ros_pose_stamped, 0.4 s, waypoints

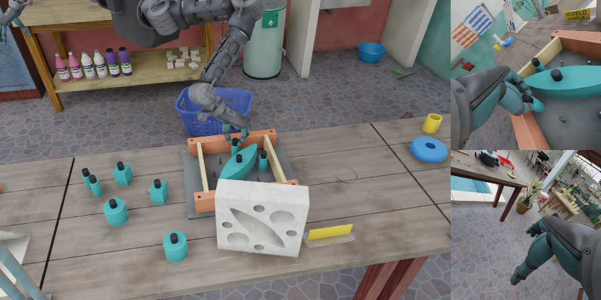R 390 -514 1063, 0 0 -100, 100 0 0, 96, tips 15 -12 123, 21 106 124, 4 106 125, -13 107 122. L 94 670 937, -3 -1 -100, 70 -71 -2, 15, tips 15 -31 124, 24 -61 125, 6 -61 125, -10 -43 56. Base. Camera 762 1329 1721, -51 -55 -66, -72 70 -2
right_pose: {position: {x: 0.3895, y: -0.5142, z: 1.0634}, orientation: {x: 0.707, y: 0.707, z: 0.000, w: 0.000}}
right_gripper: {position: 0.0960}
right_thumb: {thumb_x: 0.0149, thumb_y: -0.0121, thumb_z: 0.1231}
right_index: {index_x: 0.0211, index_y: 0.1057, index_z: 0.1242}
right_middle: {middle_x: 0.0039, middle_y: 0.1063, middle_z: 0.1253}
right_ring: {ring_x: -0.0126, ring_y: 0.1067, ring_z: 0.1216}
left_pose: {position: {x: 0.0940, y: 0.6700, z: 0.9372}, orientation: {x: -0.925, y: -0.380, z: 0.018, w: 0.001}}
left_gripper: {position: 0.0150}
left_thumb: {thumb_x: 0.0151, thumb_y: -0.0314, thumb_z: 0.1243}
left_index: {index_x: 0.0239, index_y: -0.0613, index_z: 0.1250}
left_middle: {middle_x: 0.0057, middle_y: -0.0615, middle_z: 0.1253}
left_ring: {ring_x: -0.0101, ring_y: -0.0429, ring_z: 0.0557}
base: {forward: 0.0000, left: 0.0000, turn_left: 0.000}

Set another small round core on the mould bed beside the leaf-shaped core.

right_pose: {position: {x: 0.3895, y: -0.5141, z: 1.0634}, orientation: {x: 0.707, y: 0.707, z: 0.000, w: 0.000}}
right_thumb: {thumb_x: 0.0149, thumb_y: -0.0120, thumb_z: 0.1231}
left_pose: {position: {x: 0.0940, y: 0.6701, z: 0.9375}, orientation: {x: -0.925, y: -0.380, z: 0.018, w: 0.001}}
left_gripper: {position: 0.0420}
left_thumb: {thumb_x: 0.0150, thumb_y: -0.0176, thumb_z: 0.1243}
left_index: {index_x: 0.0239, index_y: -0.0758, index_z: 0.1251}
left_middle: {middle_x: 0.0057, middle_y: -0.0764, middle_z: 0.1254}
left_ring: {ring_x: -0.0101, ring_y: -0.0404, ring_z: 0.0607}
base: {forward: 0.0002, left: 0.0000, turn_left: 0.000}
